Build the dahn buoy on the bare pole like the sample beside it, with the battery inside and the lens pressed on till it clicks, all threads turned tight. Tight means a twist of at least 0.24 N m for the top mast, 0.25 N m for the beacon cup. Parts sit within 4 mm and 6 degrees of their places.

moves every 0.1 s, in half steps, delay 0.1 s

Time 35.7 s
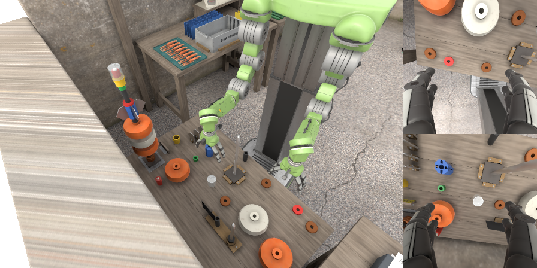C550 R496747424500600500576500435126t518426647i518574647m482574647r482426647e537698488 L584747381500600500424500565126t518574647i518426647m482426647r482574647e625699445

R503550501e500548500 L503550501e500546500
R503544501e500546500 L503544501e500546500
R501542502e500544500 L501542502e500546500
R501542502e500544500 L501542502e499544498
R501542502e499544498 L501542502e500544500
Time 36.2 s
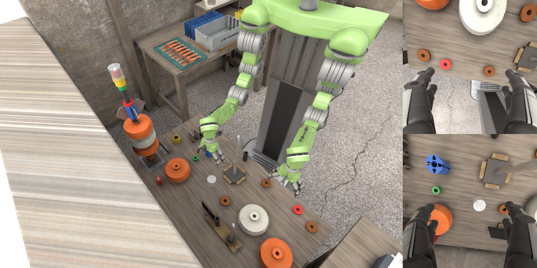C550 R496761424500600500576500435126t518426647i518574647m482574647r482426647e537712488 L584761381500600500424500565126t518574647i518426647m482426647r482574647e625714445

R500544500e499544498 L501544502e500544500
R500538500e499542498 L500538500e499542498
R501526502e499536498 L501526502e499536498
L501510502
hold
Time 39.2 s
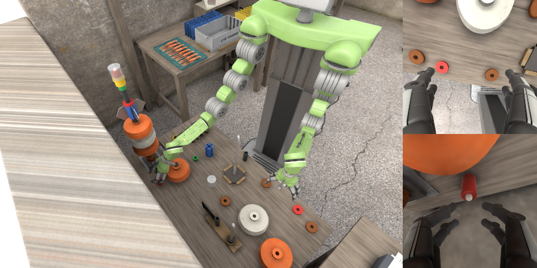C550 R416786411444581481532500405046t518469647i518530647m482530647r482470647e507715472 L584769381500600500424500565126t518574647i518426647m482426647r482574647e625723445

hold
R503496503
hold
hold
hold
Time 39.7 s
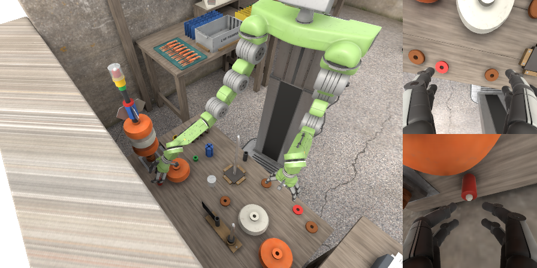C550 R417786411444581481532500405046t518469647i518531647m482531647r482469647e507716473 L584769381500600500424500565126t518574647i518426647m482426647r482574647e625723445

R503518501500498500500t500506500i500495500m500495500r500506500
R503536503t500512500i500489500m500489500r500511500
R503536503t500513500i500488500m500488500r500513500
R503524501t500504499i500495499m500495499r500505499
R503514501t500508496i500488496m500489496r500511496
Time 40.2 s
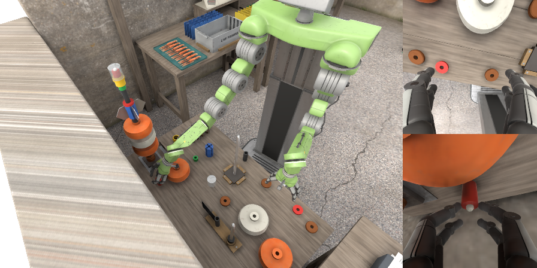C550 R417792411444581481533500406029t518478648i518523647m482520647r482481647e505714471 L584769381500600500424500565126t518574647i518426647m482426647r482574647e625723445

Rt500515494i500479492m500482493r500518492
Rt500518493i500475490m500480491r500521491
Rm500487494r500514494
Rt500519493i500474490m500491496
Rr500508497
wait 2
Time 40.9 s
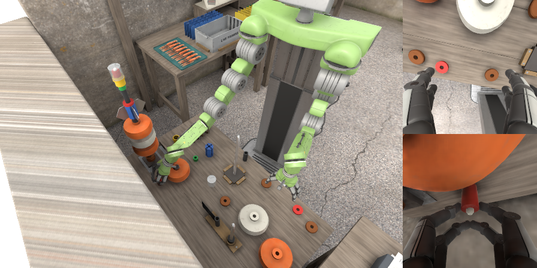C550 R417793411444581481533500406027t518479646i518522646m482506641r482495641e505714471 L584769381500600500424500565126t518574647i518426647m482426647r482574647e625723445

R503470503
R507438506
R518408521501502502500
R535394543501504502500
R550406571500508500500
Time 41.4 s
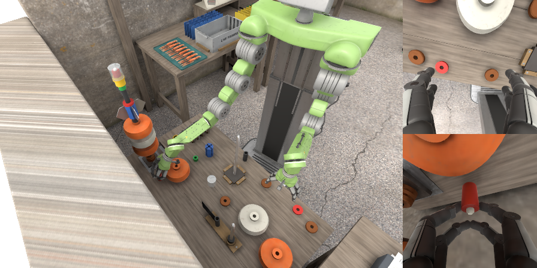C550 R421777416444581482532500405027t518480646i518522646m482506641r482495641e514721478 L584769381500600500424500565126t518574647i518426647m482426647r482574647e625723445

R558428594500512500500
R560454610500516500500
R552472619500518500500
R543488627502518499500
R532500633502518499500
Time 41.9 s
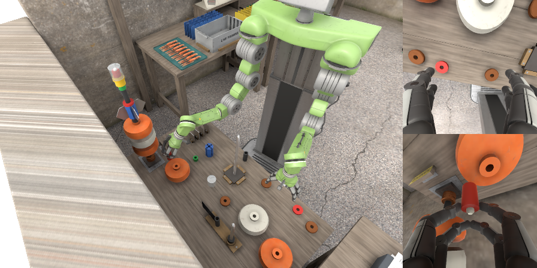C550 R435766445443581489519500402027t518480646i518522646m482506641r482495641e532731497 L584769381500600500424500565126t518574647i518426647m482426647r482574647e625723445

R519512634502520499500
R509522633500520500500
R500530632500518500500
R494538628502516499500
R492544605502514499500
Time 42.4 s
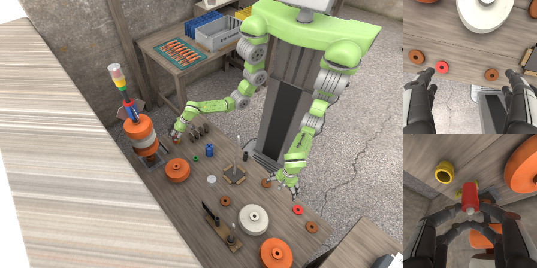C550 R437773480442582498503499400027t518480646i518522646m482506641r482495641e544735509 L584769381500600500424500565126t518574647i518426647m482426647r482574647e625723445

R492544577502512499500
R496526542
hold
hold
hold
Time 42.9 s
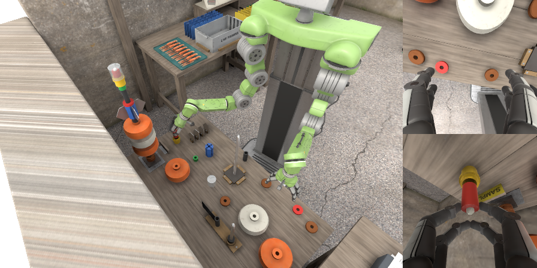C550 R436779490443582501498500400027t518480646i518522646m482506641r482495641e546736510 L584769381500600500424500565126t518574647i518426647m482426647r482574647e625723445

hold
R501504502499500503500
R503512501
R504518500
R502520499
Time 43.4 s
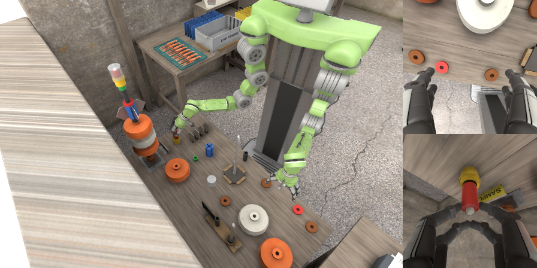C550 R436782491442581501498500400027t518480646i518522646m482506641r482495641e547736511 L584769381500600500424500565126t518574647i518426647m482426647r482574647e625723445

R500524500t500517494i499473489
R503526501
R503522501
R503512501
R503506501
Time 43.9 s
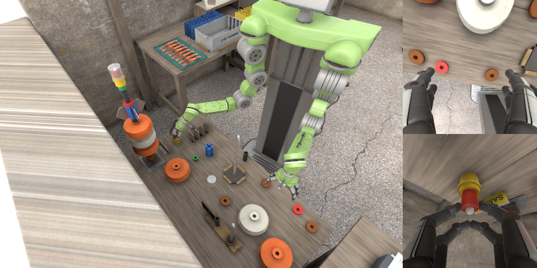C550 R436788490442581501498500400027t518479647i518522646m482506641r482495641e547737511 L584769381500600500424500565126t518574647i518426647m482426647r482574647e625723445

hold
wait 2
R501500502t500509497i499486496m500496498r500504498
Rt501500500i500499500m500499500r500501500
R500500500t500499500i500501500m500501500r500499500
Rt500499500i500501500m500501500r500498500
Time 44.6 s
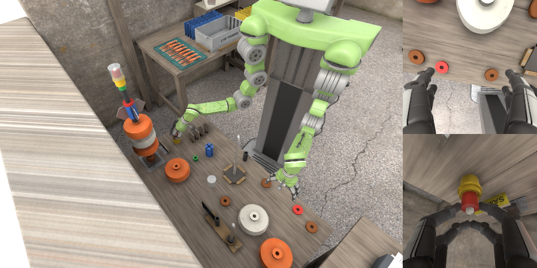C550 R436789491442581501498500400028t518478647i518522647m482507642r482494642e547737511 L584769381500600500424500565126t518574647i518426647m482426647r482574647e625723445

Rt499498500i500502500m500502500r500498500
R503498501t500498500i500502500m500503500r500497500
R503498501t500492500i500508500m500515503r500485503
R507494502t500488500i500513500m500522504r500477504
R528474500i500511500m500522504r500477504
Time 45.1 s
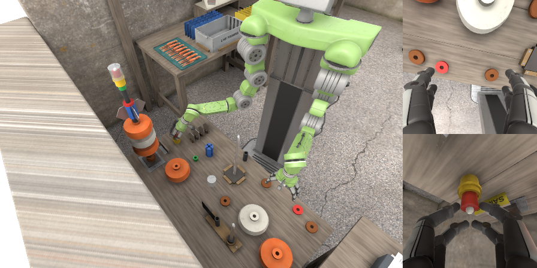C550 R436789490442581501498500400041t518471647i518529647m482516643r482485643e547737511 L584769381500600500424500565126t518574647i518426647m482426647r482574647e625723445

R552454496i500505499
R568450475m500508501r500492501
R573458450
R570472423r500498500
R567482403
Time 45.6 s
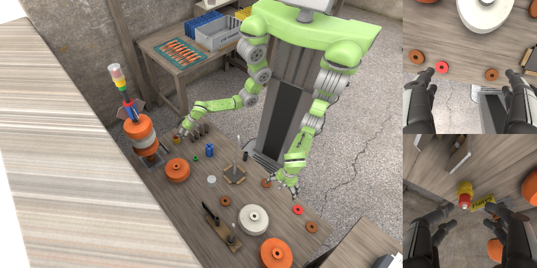C550 R451778483441581501498500400056t518464647i518536646m482535647r482465647e558735515 L584769381500600500424500565126t518574647i518426647m482426647r482574647e625723445

R565490393m500501500r500499500 L500500500
R562496392499498498500
R562502390506488487500
R562508392514476474500
R562514392517464464500
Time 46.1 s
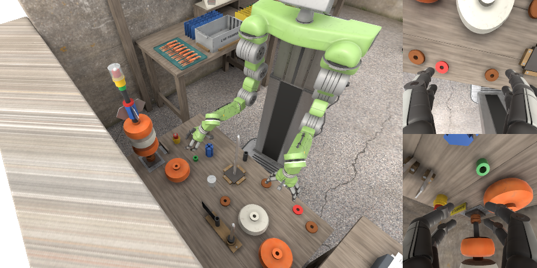C550 R467777457444583501501502400056t518464647i518536646m482536647r482464646e553735513 L584769381500600500424500565126t518574647i518426647m482426647r482574647e625723445

R563520394518458457500
R564520396516454456500
R564520396511452455500
R564524396508454457500
R563526400504458460500
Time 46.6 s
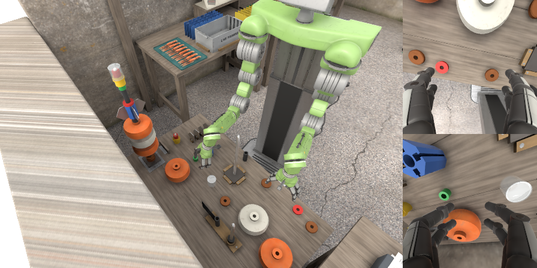C550 R486783426480598500544509411056t518464647i518536646m482536647r482464646e537730489 L584770381500600500424500565126t518574647i518426647m482426647r482574647e625723445

R555530418502468470500
R541530438499480481500
R524518468
R509504490
hold
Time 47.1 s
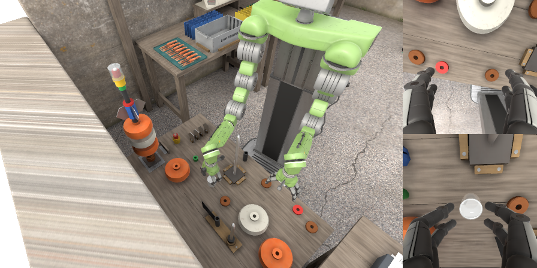C550 R497790410499600500562501422056t518464647i518536646m482536647r482464646e533726478 L584770381500600500424500565126t518574647i518426647m482426647r482574647e625723445

hold
hold
R500500500
R500518500499498498500t500506499i500495500m500494500r500505500
R501548502t500512499i500489500m500489500r500511500
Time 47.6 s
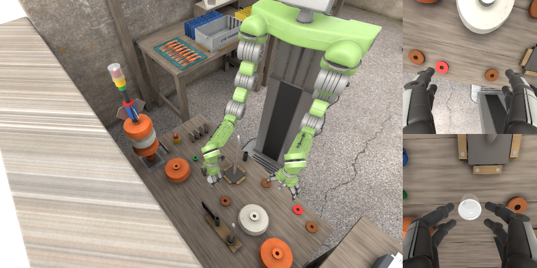C550 R497790410499600500562500422056t518464647i518536646m482536647r482465646e533726478 L584770381500600500424500565126t518574647i518426647m482426647r482574647e625723445

R501560504t500512500i500489501m500488500r500512500
R501552502500500500500t500502500i500497500m500497500r500503500
R503534501t500507498i500489497m500488497r500512497
R503516501t500515494i500478492m500477492r500522492
Rt500516495i500478493m500478492r500523492
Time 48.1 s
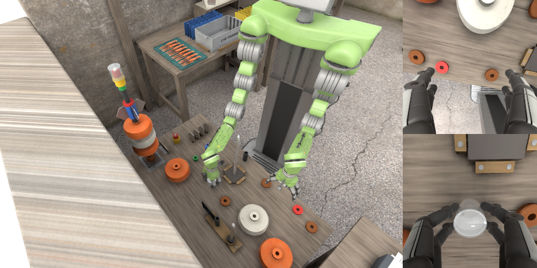C550 R497802410500600500563500422035t518474646i518525646m482524646r482475646e533728477 L584770381500600500424500565126t518574647i518426647m482426647r482574647e625723445

Rt500517494i500478492m500478492r500524491
Rt500519493i500475490m500475490r500527489
Rt500520492i500472489m500473488r500529488
hold
Rm500473489
hold
R496490508
R490468519
R470452541t499517494i500476491m500477491r500525490
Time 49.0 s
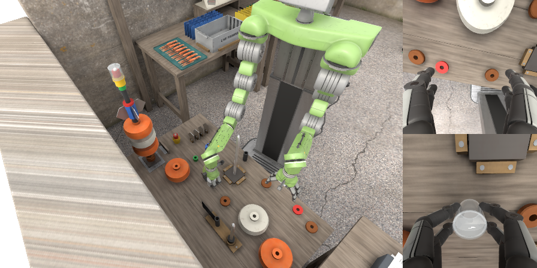C550 R496800411500600500563500422032t519476645i518524645m482523645r482476645e533728478 L584770381500600500424500565126t518574647i518426647m482426647r482574647e625723445

R447450575t499514495i500480493m500481493r500521492
R430456598t499516495i500477492m500478492r500524491
R424460605502500499500t499519493i500473490m500474490r500527489
R422464607t499520493i500472489m500473489r500529488
R420464608
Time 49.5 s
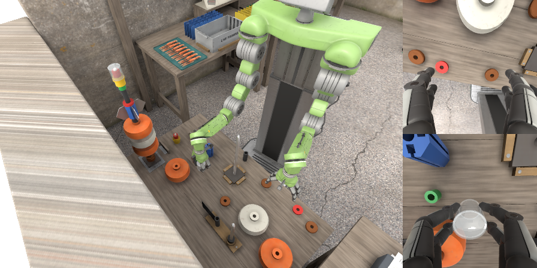C550 R480789433500600499563499422033t519476645i518524645m482523645r482476645e532729489 L584769381500600500424500565126t518574647i518426647m482426647r482574647e625723445

R420466608
R422472612
R421478614
R421478614
R423480614
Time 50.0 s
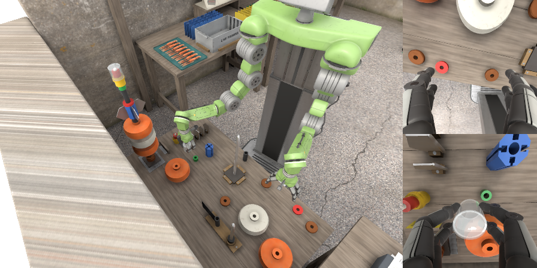C550 R459782462501600499563499422032t519476645i518524645m482523645r482476645e527727498 L584769381500600500424500565126t518574647i518426647m482426647r482574647e625723445

R422482612
R428490605
R439500589
R460504559
R483500528
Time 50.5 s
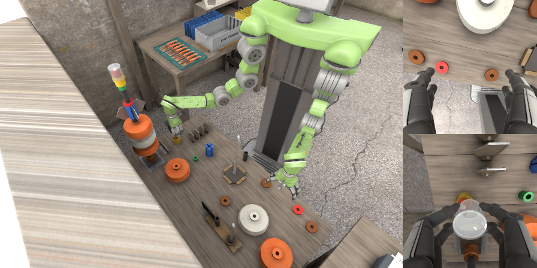C550 R440780489501600500563499422032t519476645i518524645m482523645r482476645e515723505 L584769381500600500424500565126t518574647i518426647m482426647r482574647e625723445

Rt500517494i501476491m501476491r501525491
Rt500513496i501481494m501482494r501519494
Ri501481494m501482494r501519494
Ri501481494m501482494r501519493
R502502499501500502500t499516494i501477492m501478492r501524491
